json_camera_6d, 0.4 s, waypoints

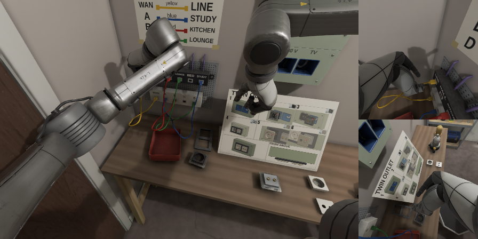R 205 -56 511, -28 22 93, 82 55 11, 11, tips 15 31 134, 16 70 135, 7 47 80, -11 44 71. L -143 -206 670, 6 26 96, 100 4 -7, 11, tips 15 -31 134, 17 -71 135, 7 -47 80, -11 -44 71. Base. Head -17 41. Camera 1422, 0 -75 -66
{"right": {"position": [0.205, -0.056, 0.511], "rotation": [0.493, -0.802, 0.337, 0.824, 0.554, 0.114], "gripper": 0.011, "thumb": [0.015, 0.031, 0.134], "index": [0.016, 0.070, 0.135], "middle": [0.007, 0.047, 0.080], "ring": [-0.011, 0.044, 0.071]}, "left": {"position": [-0.143, -0.206, 0.670], "rotation": [0.061, -0.964, 0.260, 0.996, 0.043, -0.074], "gripper": 0.011, "thumb": [0.015, -0.031, 0.134], "index": [0.017, -0.071, 0.135], "middle": [0.007, -0.047, 0.080], "ring": [-0.011, -0.044, 0.071]}, "base": [0.000, 0.000, 0.000], "head": [-0.296, 0.707]}

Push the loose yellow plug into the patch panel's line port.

{"right": {"position": [0.210, -0.054, 0.503], "rotation": [0.495, -0.803, 0.333, 0.822, 0.557, 0.120], "gripper": 0.011, "thumb": [0.015, 0.031, 0.134], "index": [0.016, 0.070, 0.135], "middle": [0.007, 0.047, 0.080], "ring": [-0.011, 0.043, 0.071]}, "left": {"position": [-0.137, -0.206, 0.660], "rotation": [0.065, -0.965, 0.253, 0.996, 0.049, -0.071], "gripper": 0.011, "thumb": [0.015, -0.031, 0.134], "index": [0.016, -0.070, 0.135], "middle": [0.007, -0.047, 0.080], "ring": [-0.011, -0.044, 0.071]}, "base": [-0.085, -0.036, 0.000], "head": [-0.297, 0.708]}
